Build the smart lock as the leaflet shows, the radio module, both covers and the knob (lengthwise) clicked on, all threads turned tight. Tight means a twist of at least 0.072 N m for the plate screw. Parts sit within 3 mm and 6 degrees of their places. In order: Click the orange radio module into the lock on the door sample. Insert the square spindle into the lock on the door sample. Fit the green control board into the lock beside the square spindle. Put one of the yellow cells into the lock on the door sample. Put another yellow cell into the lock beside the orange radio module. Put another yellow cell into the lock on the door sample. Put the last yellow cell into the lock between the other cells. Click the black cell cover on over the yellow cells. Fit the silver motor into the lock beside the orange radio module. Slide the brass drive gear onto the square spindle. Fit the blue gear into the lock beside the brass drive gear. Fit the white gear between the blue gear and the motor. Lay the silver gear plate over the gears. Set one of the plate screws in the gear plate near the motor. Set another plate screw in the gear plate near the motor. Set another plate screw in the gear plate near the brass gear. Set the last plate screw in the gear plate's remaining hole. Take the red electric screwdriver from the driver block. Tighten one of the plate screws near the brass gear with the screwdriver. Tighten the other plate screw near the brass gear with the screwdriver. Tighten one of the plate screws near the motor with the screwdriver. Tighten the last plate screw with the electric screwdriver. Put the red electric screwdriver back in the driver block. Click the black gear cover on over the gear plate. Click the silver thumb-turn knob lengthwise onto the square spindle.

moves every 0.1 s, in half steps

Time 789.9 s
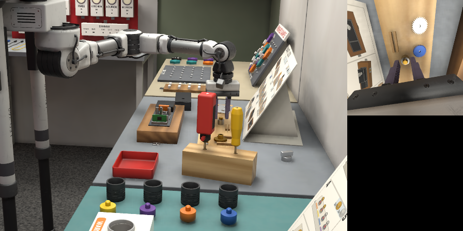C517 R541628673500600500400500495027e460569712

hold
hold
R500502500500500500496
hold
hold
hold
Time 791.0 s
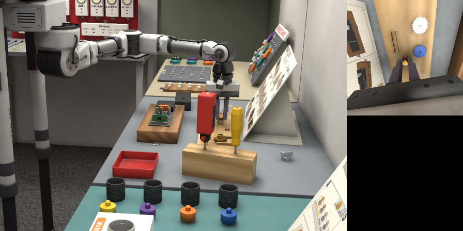C517 R541629673500600500400500495015e460569712

hold
R500500500500500500497
hold
hold
hold
R498486500500500500497
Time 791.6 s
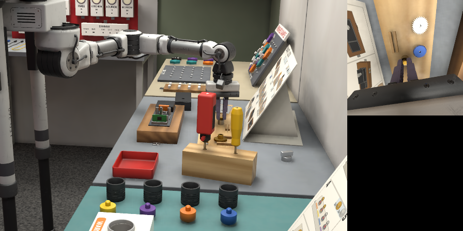C517 R541628673500600500400500495010e460569712

R496466499500498500500
R488440500500488500500e489462504
R473420501500476500500
R445416501500456500500
R420426500498436500500e435456528
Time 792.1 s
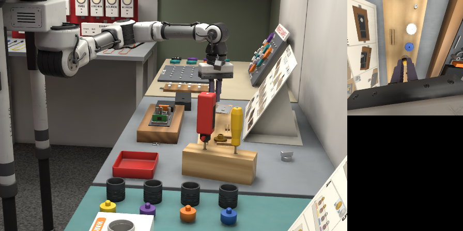C517 R533611673500600501404500471010e454561714

R406446502498424500500e423458529
R400464500498418500500e417466528
R398480500498416500500e411472525
R398486500498416502500e410474521
R398502500498418502500e409482516
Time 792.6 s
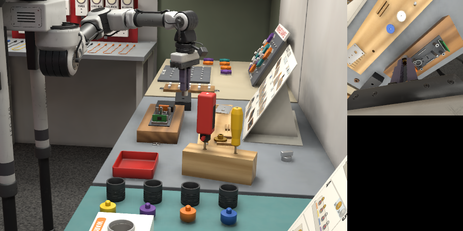C517 R506603673500600500450501414010e432552721

R402520501498420502500e410488513
R420548500498434500500e425502509
R443566501500454500500
R469562500500476502500
R488544500498490502500
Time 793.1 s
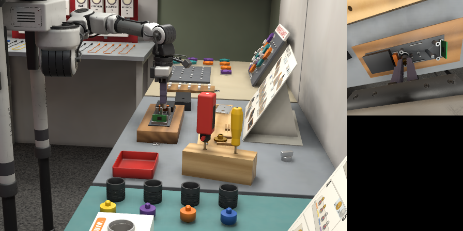C517 R490616674500600500491500400010e415553723

R498522500
hold
R500500500
hold
R500502500
R500506502502500502500
R500510502
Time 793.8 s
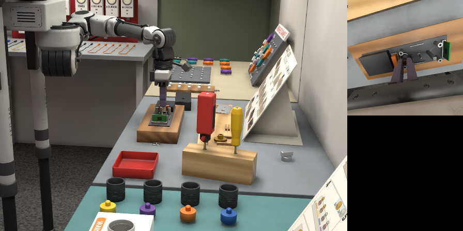C517 R490618674499600500492500400010e415555724

R500510502
R500508500
R500506500
R500502500
hold
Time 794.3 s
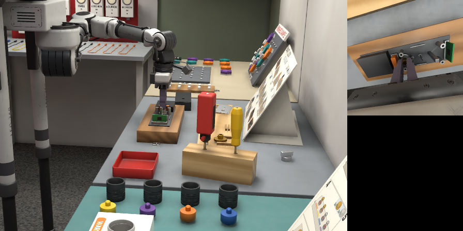C517 R490620674499600500492500400010e416556724

hold
R500506500
R500512500
hold
R500502500
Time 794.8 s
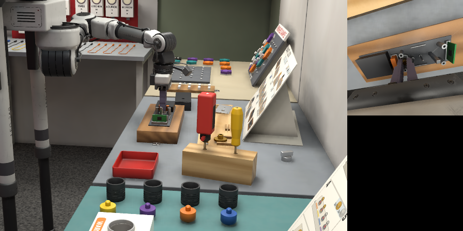C517 R490622674499600500492500400010e416557724

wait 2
R500502500500500500504
hold
R500492500
R500476498e496480497
R513462486500502500506
R533460466500508500500
R553470449500512500500
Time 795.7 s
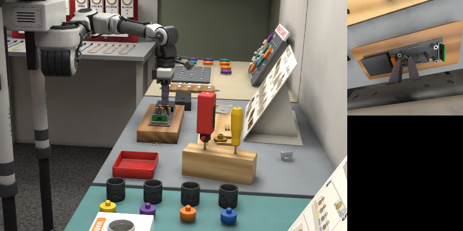C517 R493615671499600500489500401016e420553723

R561484441500514500500
R564492437500516500505e592492478
R564498433498516500500e593494472
R572500427498518500504e602496461
R584500415500520498500
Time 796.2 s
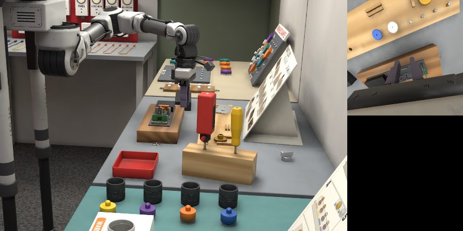C517 R510613654499600500475500403025e446551716

R592502408500522498503
R590506408500522498500
R584520417500520498503e595514431
R574538425500518498500e580522436
R556548446500512498500e559528451
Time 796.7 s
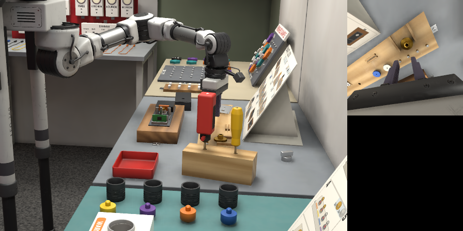C517 R533617631499600501457500410031e474554698

R531548469498506498500e532526474
R512534490
R502516500
R500504502500500500500
hold
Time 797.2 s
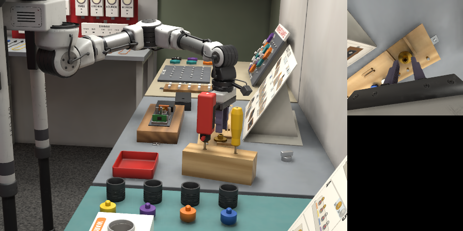C517 R537624627500600500455500411031e478558695

R500500500
R500506500
R498518500
R498526502
R498530502
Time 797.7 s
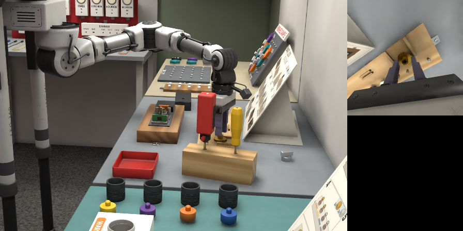C517 R537627627500600500455500411031e478560695

R500524502
R500512500
hold
hold
R500500500500500500469
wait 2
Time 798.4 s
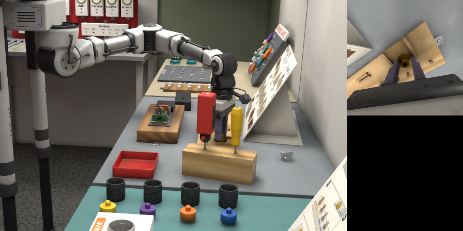C517 R537630627500600500455500411031e478562695

hold
hold
hold
hold
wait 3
R496484501500502500500
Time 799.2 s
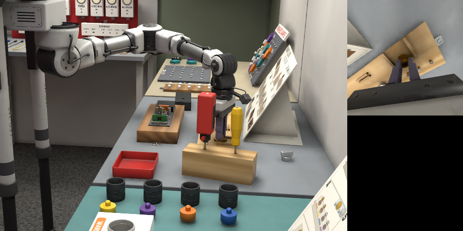C517 R537630627500600500455500411016e478562695

R491468506
R472456519500504500500e473468521
R453454529500506500500
R442456537500508500500
R437464540500510500500
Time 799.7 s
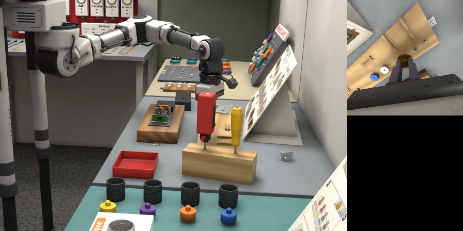C517 R528620633500600500451500413016e470556702

R433470542500510500500
R430470545500510502500e432482544
R423468548500512502500e422480544
R418466551500512502500e414482542
R421470549500512502500
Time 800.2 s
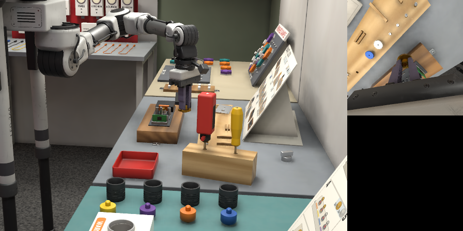C517 R506611646501600500441500419016e450551714

R427474547502512502500
R432482544502510502500
R434488542500510500500
R449502533
R469514520500504502500e459508512
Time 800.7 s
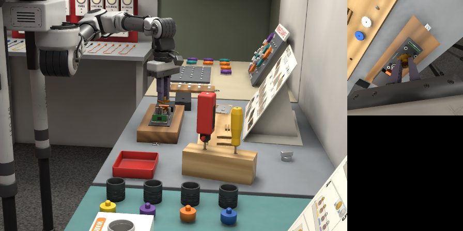C517 R490608656501600500435500424016e429553722

R488514510
hold
R498500500
hold
hold
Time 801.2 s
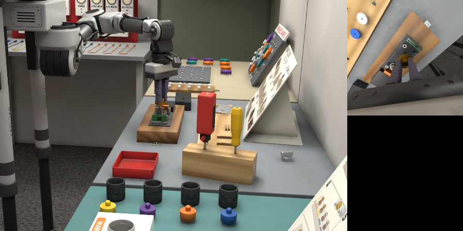C517 R489610657500600500434500425016e427553722

R500504500500498500500
R498508500
R498510500500498498500
R500510500
hold
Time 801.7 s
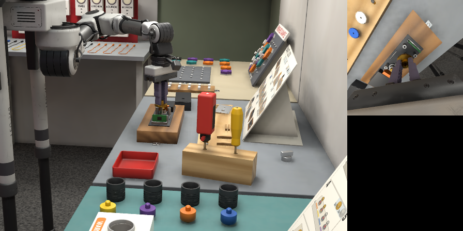C517 R489612657500600500435500424016e426554723

hold
hold
R500512502
R500526502
R500534500
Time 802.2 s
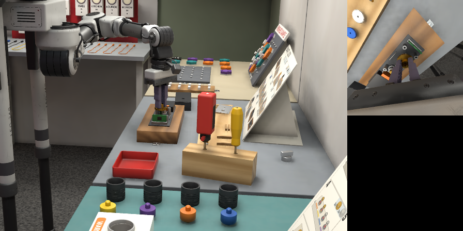C517 R489616657500600500435500424016e426556723

R498536500
R500534500500500500500
R500530500e504506499
R500522500e502504500
R500512500
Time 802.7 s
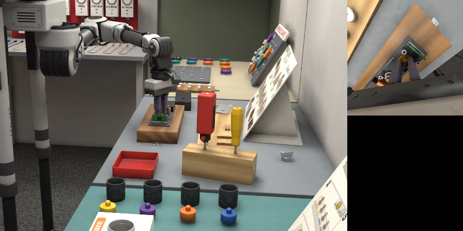C517 R489623657500600500435500424016e427559723

hold
hold
R500500500500500500510
R500500500500500500506
hold
hold
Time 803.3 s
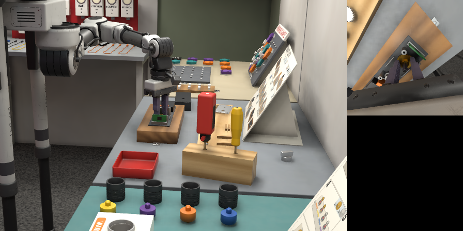C517 R489623657500600500435500424022e427560723

R500498500
R500484500
R500464500
R508434502500504500500
R521414506500514500507e508460489
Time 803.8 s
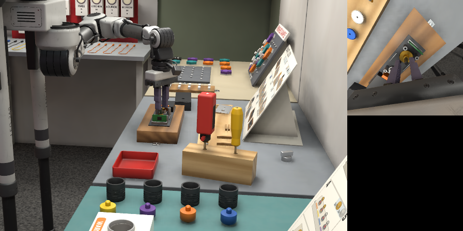C517 R490613658500600500434500425022e427557723

R556420515500536502500
R589442524502556502513
R612480531502570500500
R620512532500576500505e577528481
R616538533502574500500e576536478
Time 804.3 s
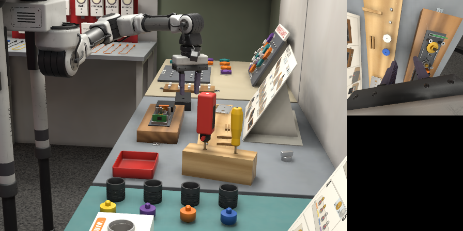C517 R512605664499600500406499466040e442556719

R608556530502568498500e570542477
R583578523502554498500e553546482
R556588517502536498500e533544488
R529574510500518498500e515536495
R512552502500508498503
